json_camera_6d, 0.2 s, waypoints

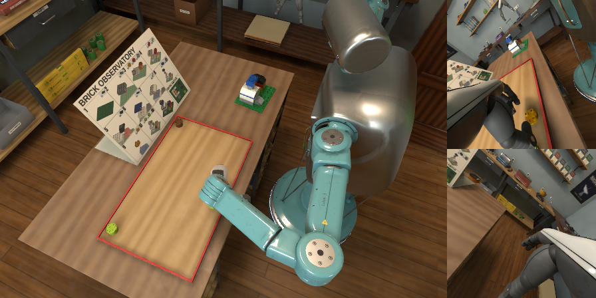R 283 -575 1202, -1 55 83, -82 -48 31, 96, tips 15 -12 123, 21 106 124, 4 106 125. L -9 128 933, -1 55 83, 2 83 -55, 26, tips 16 -19 106, 16 -75 107, 6 -43 74. Base. Camera 888, 1 -55 -83
{"right": {"position": [0.283, -0.575, 1.202], "rotation": [-0.573, 0.680, -0.458, -0.820, -0.482, 0.310], "gripper": 0.096, "thumb": [0.015, -0.012, 0.123], "index": [0.021, 0.106, 0.124], "middle": [0.004, 0.106, 0.125]}, "left": {"position": [-0.009, 0.128, 0.933], "rotation": [1.000, -0.012, 0.016, 0.019, 0.835, -0.550], "gripper": 0.026, "thumb": [0.016, -0.019, 0.106], "index": [0.016, -0.075, 0.107], "middle": [0.006, -0.043, 0.074]}, "base": [0.000, 0.000, 0.000]}

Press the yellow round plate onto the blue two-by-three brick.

{"right": {"position": [0.283, -0.575, 1.202], "rotation": [-0.573, 0.680, -0.458, -0.820, -0.482, 0.310], "gripper": 0.096, "thumb": [0.015, -0.012, 0.123], "index": [0.021, 0.106, 0.124], "middle": [0.004, 0.106, 0.125]}, "left": {"position": [-0.009, 0.128, 0.933], "rotation": [1.000, -0.012, 0.016, 0.019, 0.834, -0.551], "gripper": 0.026, "thumb": [0.016, -0.019, 0.106], "index": [0.016, -0.076, 0.108], "middle": [0.006, -0.043, 0.074]}, "base": [0.000, 0.000, 0.000]}
